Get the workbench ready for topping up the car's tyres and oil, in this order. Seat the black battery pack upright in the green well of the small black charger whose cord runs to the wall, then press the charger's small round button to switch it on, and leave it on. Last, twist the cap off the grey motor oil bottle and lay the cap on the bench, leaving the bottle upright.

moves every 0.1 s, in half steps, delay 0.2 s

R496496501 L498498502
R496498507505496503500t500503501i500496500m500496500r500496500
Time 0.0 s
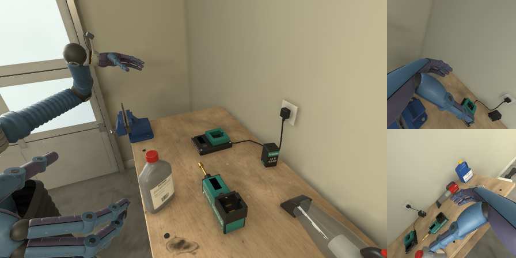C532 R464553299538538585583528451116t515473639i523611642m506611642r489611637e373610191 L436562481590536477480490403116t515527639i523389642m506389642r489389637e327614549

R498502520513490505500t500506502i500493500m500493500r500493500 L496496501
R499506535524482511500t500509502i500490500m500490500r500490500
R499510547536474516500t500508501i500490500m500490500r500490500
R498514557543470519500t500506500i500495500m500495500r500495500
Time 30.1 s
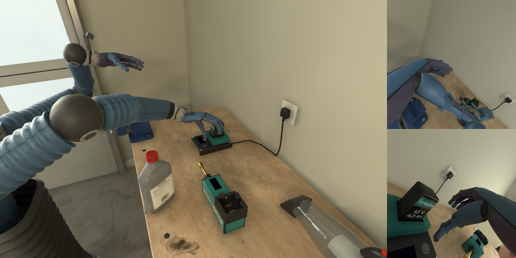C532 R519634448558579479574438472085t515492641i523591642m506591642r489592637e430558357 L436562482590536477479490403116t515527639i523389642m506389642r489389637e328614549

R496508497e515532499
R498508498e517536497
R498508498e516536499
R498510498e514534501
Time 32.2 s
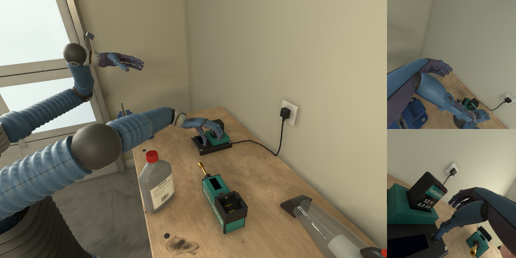C532 R519640448558579479574438472085t515492641i523591642m506591642r489592637e440574351 L436562482590536477480490403116t515527639i523389642m506389642r489389637e328614549

R496478497t499501500
hold
hold
hold
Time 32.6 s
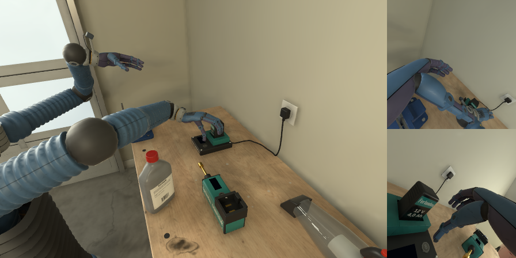C532 R518634448558579479573438472085t515491641i523591642m506591642r489592637e439570350 L436562481590536477480490403116t515527639i523389642m506389642r489389637e328614549

R502490490t500503501i500497500m500496500r500496500 L493492476510504500500t500497501i500504500m500503500r500503500
R503484484502500502500t500505501i500495500m500495500r500495500 L487486452520510502500t500494502i500507500m500507500r500507500
R506480481i500495500m500495500r500495500 L483478425530514504500t500491502i500509500m500510500r500510500
R506480483501500504500t500503500i500496500 L481476406540518506500t500493501i500505500m500505500r500505500e536460483
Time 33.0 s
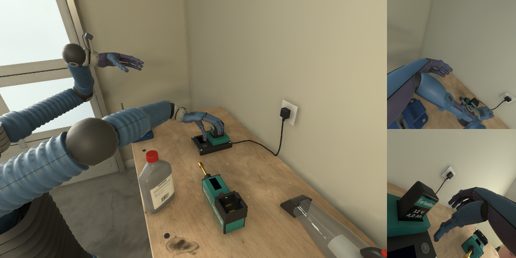C532 R519633447558579479573438472081t515493642i523590642m506589642r489590637e439570350 L435561479590538477477494403116t515525640i523392642m506391642r489390637e328613549

R508476479503500505500t500503501i500497500m500498500 L477474393546522505500i500505500m500505500r500505500e539452479
R510470473503500505500t500508502i500494499m500496499 L476474389548524506500t500492502i500505501e542446474
R510464469503500507500t499500500i501500500m500499500 L477476385548524506500t500499500i500501500m500501500r500501500e547444469
R511464468503500507500t500498499i500502500m500501500 L479480383550526506500t500501500i500500499m500501500r500501500e548444465
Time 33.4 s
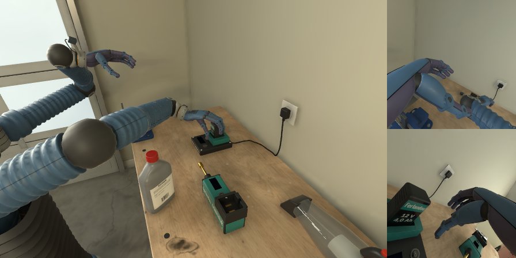C532 R521629444555581480575441471071t515498643i523584642m506585642r489586637e439568345 L431558460585548478464521409102t515516641i523400642m506400642r490399637e336604545

R512460462505500507500 L481486382552526507500i500499500e549446461
R511454457504500509500i500501500 L486494381554526507500e550440455
R511448449504500511500 L490506381554528507500e549448453
R508444442505500513500 L496514383554528507500e549454453
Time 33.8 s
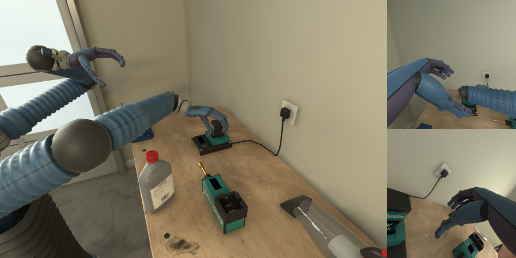C532 R523622437551584482578446470072t515498642i523585642m506585642r489586637e440564338 L427555436579559483448549430100t515516642i523401642m506401642r490401637e347590537

R500430431507500518500 L501522386556528505500e547454449
R488422418508500520500 L505532389556528505500e548460445
R471426412508500522500 L508544391554528507500e550472445
R458432416508502522500 L514552395554528507500e548474445
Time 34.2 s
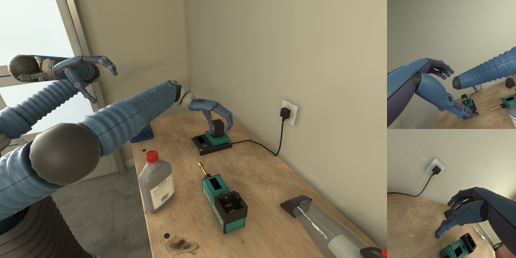C532 R524610424541590485584456468072t515498642i523585642m506585642r489586637e440559325 L426560412573568495435568467100t515516642i523401643m506401642r490401637e358577526

R445440421508502522500 L518560402554526507500e549478443
R432446425508500522500 L521564408552526507500e549486443
R420456430508500520500 L526572415550524506500e546490444
R413462437506500520500 L527576418548524506500e545492442
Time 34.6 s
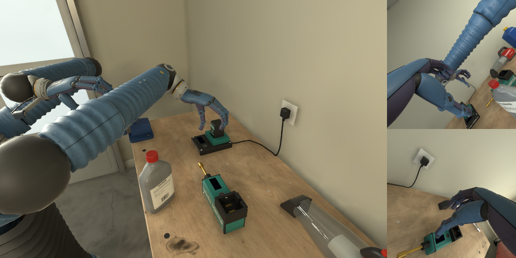C532 R513597407527596491589472465072t515498642i523585642m506585642r489586637e437553305 L429572391570571509429569509100t515516642i523401643m506401642r490401637e368569513

R410468441506502520500e482490431 L527578420546524505500e545496440
R405472444507502518500e481494435 L528578424546524505500e545496438
R403472447505500517500e481496435 L528580424548524506500e542494433
R403474447504500519500e482500439 L528580426548524506500e541494429
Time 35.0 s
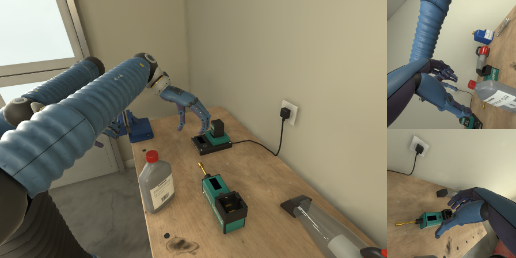C532 R495591394514599496592486464072t515498642i523585642m506585642r489586637e433549287 L436589374570568522430557544100t515516642i523401643m506401642r490401637e378566499

R405474446506502520500e480502439 L527582428548524506500e540496426
R409480448506502520500e472492439 L527584436548524506500e535496430
R423508458504500519500e472490449 L528584461546524505500e525502450
R443534472504500519500e486506458 L527578489542522507500e513504474
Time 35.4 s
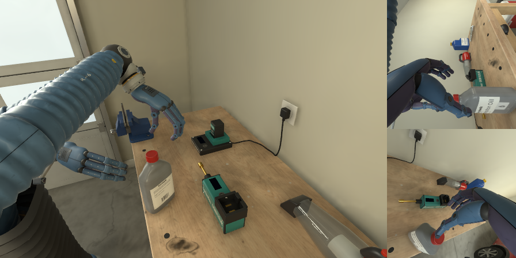C532 R475586382501600501593499463072t515498642i523585642m506585642r489586637e427548271 L443607359572561534439532572100t515516642i523401643m506401642r490401637e386563483

R468544487505500515500e503522474 L520562510532516505500e507508493
R490536498502500509500 L511540515520510504500e504508501
R498520502501500504500 L504516511
L499502504502502500500
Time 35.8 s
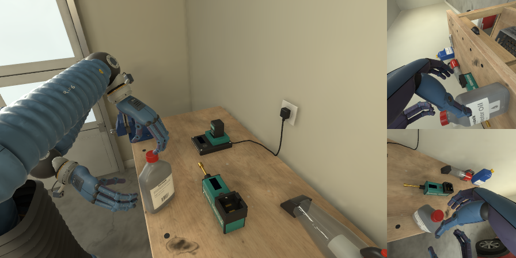C532 R464593377490599505592511463072t515498642i523585642m506585642r489586637e424549262 L449623357575553540449507586100t515516642i523401643m506401642r490401637e390562475

hold
R496494499
hold
hold
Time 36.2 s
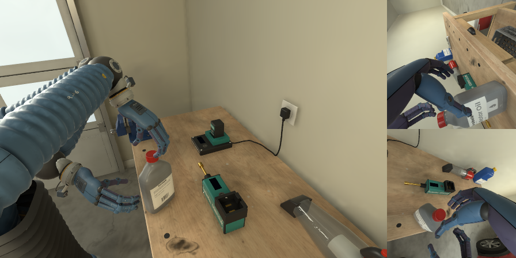C532 R464594376489599505592512463072t515498642i523585642m506585642r489586637e424550261 L449623358575553540450506586100t515516642i523401643m506401642r490401637e390562476

hold
L496496501
hold
R495496503 L494494501
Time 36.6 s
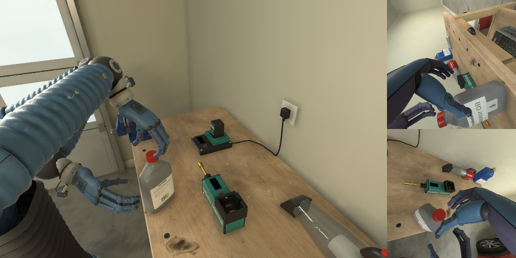C532 R464594376489599505592512463072t515498642i523585642m506585642r489586637e424550261 L449623358575553540450506586100t515516642i523401643m506401642r490401637e390562476

R495496505 L494492501
hold
hold
hold
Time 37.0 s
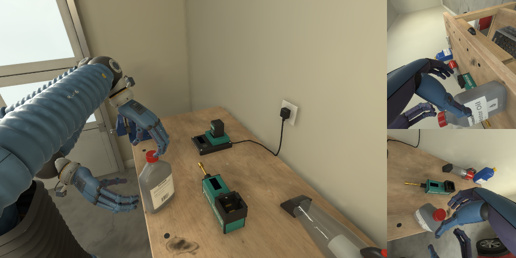C532 R464594377489599505592512463072t515498642i523585642m506585642r489586637e424550262 L448623358575553540450506586100t515516642i523401643m506401642r490401637e389562476

R498496502500508500500 L505508513t500497500i500502500m500503500r500503500
R499496504500516500500 L517520528t500496502i500505499m500507500r500507500
R499496506500526500500e503488523 L526528542500502500500t500492500i500508499m500509500r500509500
R499496506498532500500e492470527 L531528547t500491500i500510500m500510500r500510500
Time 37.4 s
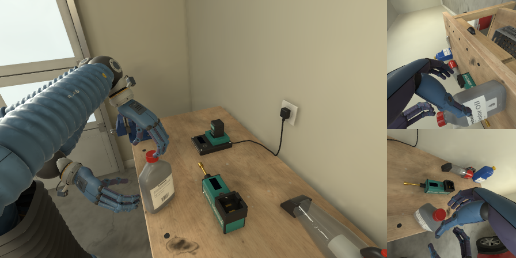C532 R464594377489599506591512460072t515498642i523585642m506585642r489586637e424549262 L449624359575553540450506586097t515514642i523402643m506403642r490403637e389562477

R499496506498536500500e485458532 L531522547t500491499i500510500m500510500r500510500
R499496506500538500500e480450537 L530516543t500493500i500511500m500511500r500511500
R499494504500540500500e478450538 L525510536t500493498i500511500m500511500r500511500
R499494504500540500500 L519506526498500500500t500493499i500511500m500511500r500511500
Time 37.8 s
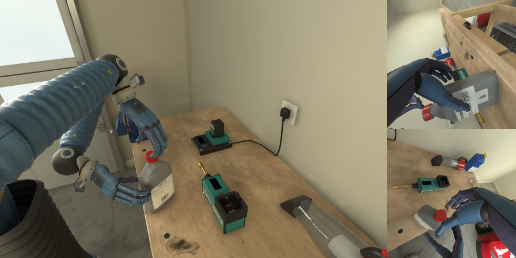C532 R465595378490599508579512439072t515498642i523585642m506585642r489586637e422543267 L456630369575553539451506587077t515507645i523415642m506416642r490416637e388568485

R499498504498540500500 L509504516t500494501i500510500m500499500r500499500
R501496504498540500500e505488536 Lt499500500i500505500m500497500r500496500
R501496504500540500500 Lt500494501m500503499r500502499
R499494506500538500500e492476537 L498496502t501480503i499510497m500510498r500503499
